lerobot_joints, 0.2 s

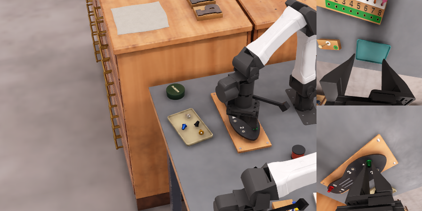R joints 21 2 118 60 91 45, 276 -188 833, 1 -2 -100, 40 91 -1, 12. L joints -1 24 78 77 88 2, 396 295 889, 1 -4 -100, -4 100 -4, 75. Camera 725 1032 2048, -8 -75 -66, -99 16 -6
{"right_j1.pos": 21.0, "right_j2.pos": 2.1, "right_j3.pos": 118.0, "right_j4.pos": 59.6, "right_j5.pos": 91.2, "right_j6.pos": 44.9, "right_grip.pos": 16, "left_j1.pos": -0.5, "left_j2.pos": 23.9, "left_j3.pos": 78.4, "left_j4.pos": 77.4, "left_j5.pos": 87.7, "left_j6.pos": 1.9, "left_grip.pos": 100}

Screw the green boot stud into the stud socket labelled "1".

{"right_j1.pos": 18.9, "right_j2.pos": -0.6, "right_j3.pos": 120.8, "right_j4.pos": 59.8, "right_j5.pos": 91.2, "right_j6.pos": 64.7, "right_grip.pos": 3, "left_j1.pos": -0.5, "left_j2.pos": 23.9, "left_j3.pos": 78.4, "left_j4.pos": 77.4, "left_j5.pos": 87.7, "left_j6.pos": 1.9, "left_grip.pos": 100}
